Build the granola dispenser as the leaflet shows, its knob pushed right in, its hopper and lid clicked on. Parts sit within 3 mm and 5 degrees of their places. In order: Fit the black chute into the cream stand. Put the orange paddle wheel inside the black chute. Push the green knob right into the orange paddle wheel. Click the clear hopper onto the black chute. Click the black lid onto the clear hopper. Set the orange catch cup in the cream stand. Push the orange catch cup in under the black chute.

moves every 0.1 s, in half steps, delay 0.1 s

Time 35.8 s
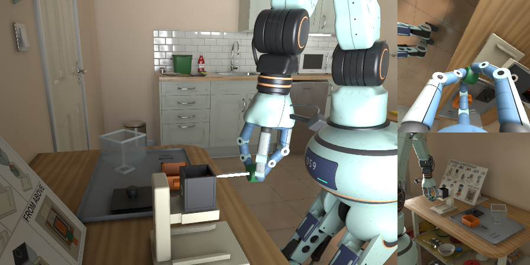C515 R530552373495600500402495481020t500497645i522512646m476513646e571426420

R498502470
hold
hold
hold
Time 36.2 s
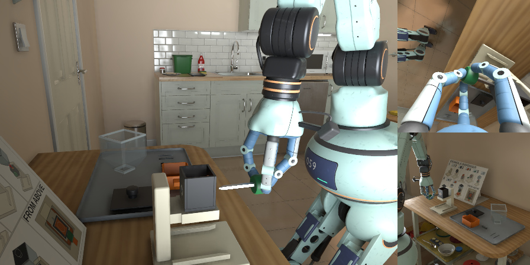C515 R530553365495600500402495481020t500497645i522512646m476513646e570429415

hold
R496500504
R492500505498498502500
R488498503
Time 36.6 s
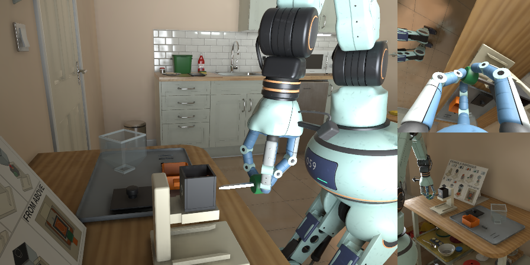C515 R530553366495600499402495481020t500497645i522512646m476513646e570428416

R486498499i480491490m521491490
R482500497
R480500495
R476500494
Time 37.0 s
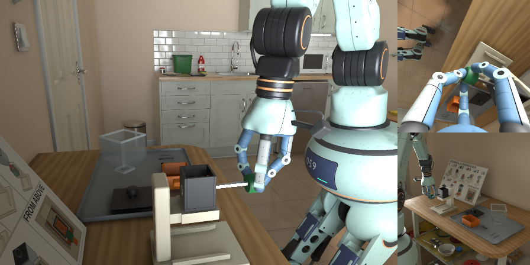C515 R527552366494600498402494480020t500498645i522512646m477513646e569429416

R470500494
R466500494
R465500491
R466500494
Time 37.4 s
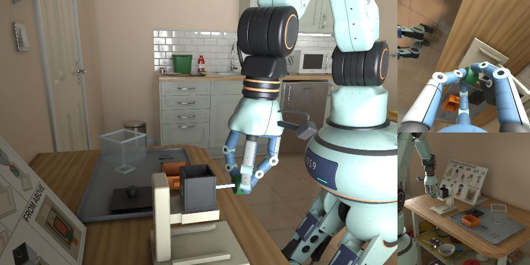C515 R520552364494600498402494480020t500498645i522512646m477514646e566431415

R470500494500500502500
R474500494
R478500494
R484500497
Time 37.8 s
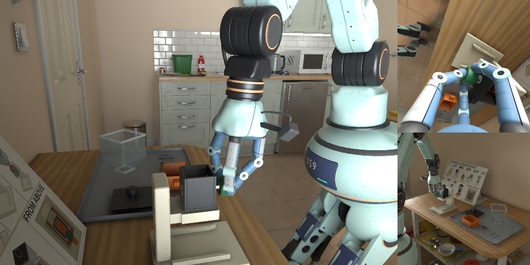C515 R514553363494600498402494480020t500498645i522512646m477514646e563434413

R488500497
R494500498t500510494
hold
hold
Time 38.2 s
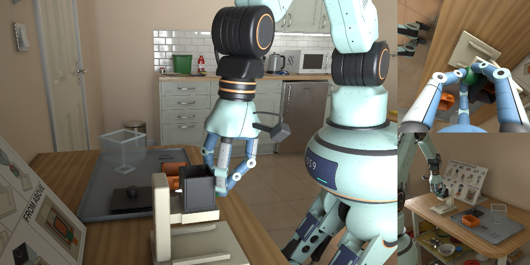C515 R511553362494600498402494480020t500498645i522512646m477513646e562435413

Rt500507496i484493493m516493493
Rt500502499i494498498m506498498
Rt500499500i501500500m499500500
Rt500497500i503502500m498502500
Rt500495500i504502500m496502500
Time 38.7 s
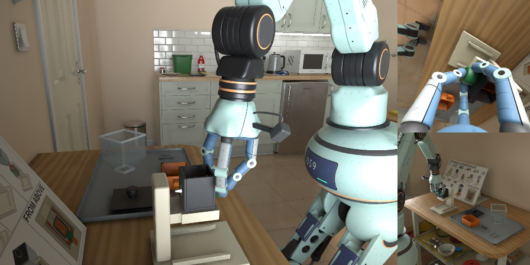C515 R511553362494600498402493480024t500496646i523513646m475514646e562435413

Rt500473500i512508500m487508500
Rt500475501i510506500m489506500
Ri504503500m495503500
Ri497498500m503498500
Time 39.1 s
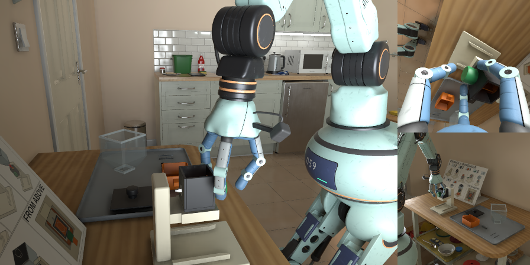C515 R511553362494600498402493480055t500472646i533519646m465520646e562435413

Ri494496500m507496500
Rm508496500
hold
R502496502t500492500i506504500m496503500
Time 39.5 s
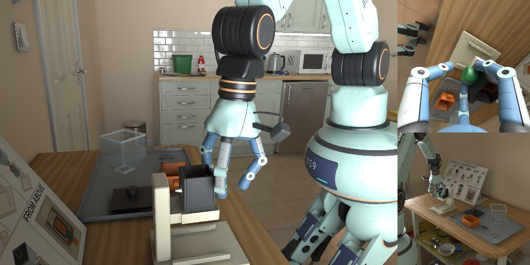C515 R511553362494600498402493480048t500469646i528516646m471517646e562435413

R512480505t500480500i517510500m484509500
R519460511t500470500i526515500m474515500
R514444531502498500500t500468500i530518500m469517500
R496444552t500477500
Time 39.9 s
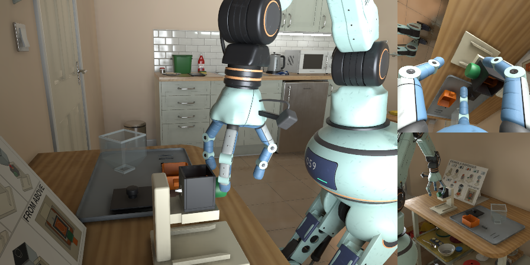C515 R514547364493600498402493480093t500444647i547527647m453527647e565432415

R469464568504496500500t500487499
R445490574504494500500t500495500
R433506575504494500500t500498500m499501500
R428510577504494500500
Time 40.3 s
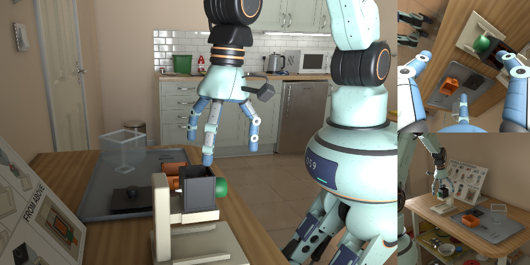C515 R504541381493600500403493476131t500426647i563537647m436536646e565428425

R431510575504494500500
R433510573504494502500
R433508575504494502500
R433510575504494502500
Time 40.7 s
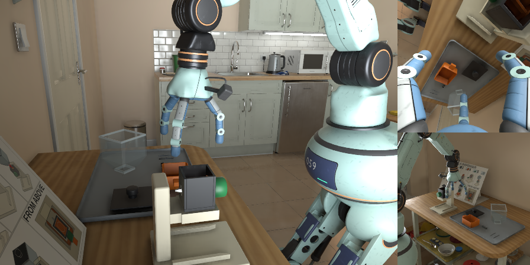C515 R490543396493600502404494472132t500426647i564537647m436537647e559430428

R433508575504494502500
R433508573504494502500
R431508575504494502500
R433510573504494502500
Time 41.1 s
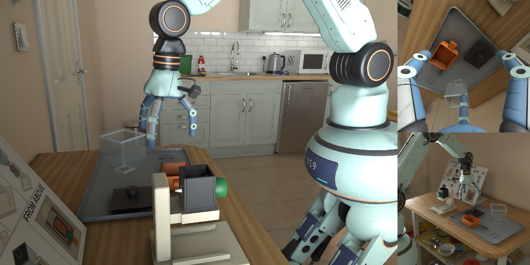C515 R475544412492600504406494467132t500426647i564537647m436537647e551435433

R433510573504494502500
R431510575504494502500
R433508575504494502500
R433508575504494502500
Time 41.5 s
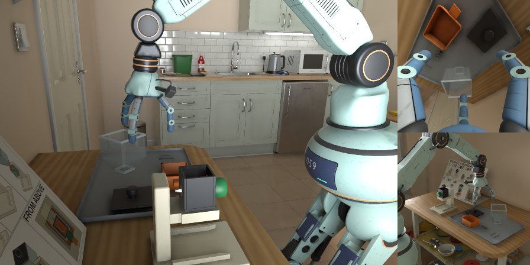C515 R460547429491599506408494462132t500426647i564537647m436537647e543442439

R433508573504494502500
R435510572504494502500
R448508556502496502500
R463506541502498502500
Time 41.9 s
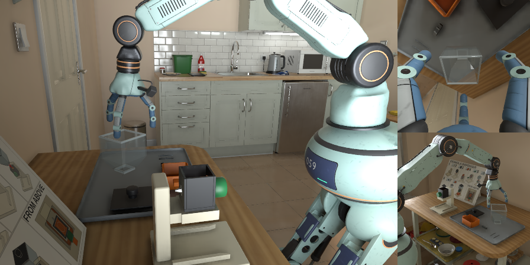C515 R446549445490599507409494458132t500426647i564537647m436537647e534452445

R480502523502498502500
hold
hold
hold
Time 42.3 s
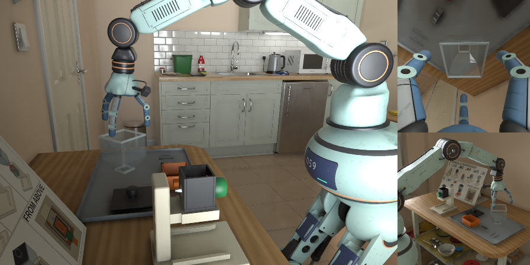C515 R442549449489599508410493457132t500426647i564537647m436537647e531456448

hold
R500510498
R498524498500498502500
R498538498
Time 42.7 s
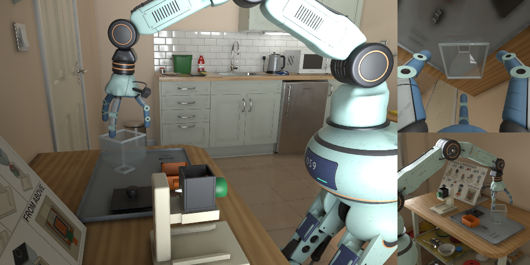C515 R442551448489599508410493457132t500426647i564537647m436537647e531456447

R498544500500498500500
R500542500
R500534500
R500526500
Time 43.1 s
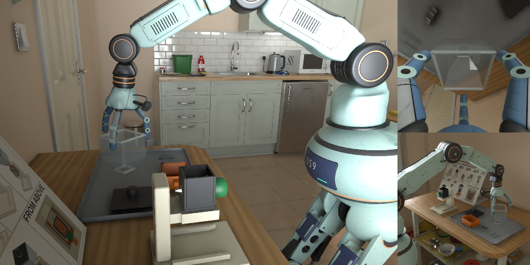C515 R442559448489599508411493456132t500426647i564537647m436537647e528460447

R500518500
R500510500
hold
hold
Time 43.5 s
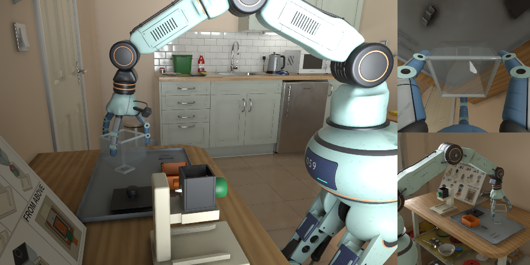C515 R442563448488599508411493456132t500426647i564537647m436537647e527462447

hold
Rt500506500i496497500m504498500
hold
Rt500505500i496497500m504498500
Ri496498500m504498500
Rt500501500i496498500m504497500
Rt500502500i495498500m504497500
Rt500503500i496497500m504497500
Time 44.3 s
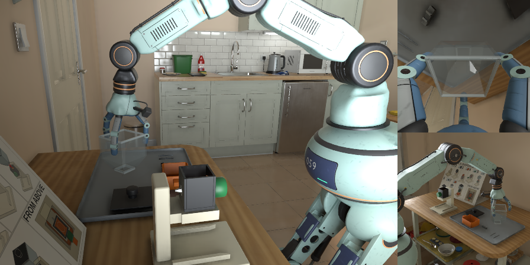C515 R442563448488599508411493456118t500432647i557533647m442533647e527462447

Rt500503500i496497500m505498500
Rt500503500i495497500m505498500
Rt500501500i499500500m505498500
Rt500498500m505497500
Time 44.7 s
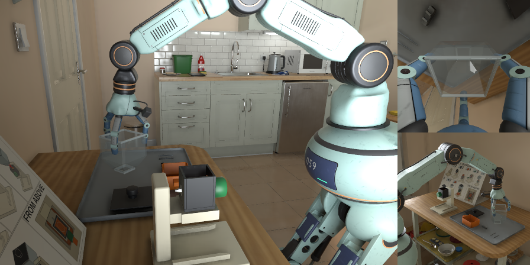C515 R442563448488599508411493456109t500435647i554531646m448530646e527462447

Ri501500500m504497500
Rt500499500m504497500
Rm505497500
hold
Rt500505500i498499500m501499500
Rt500516500i484491500m514492498
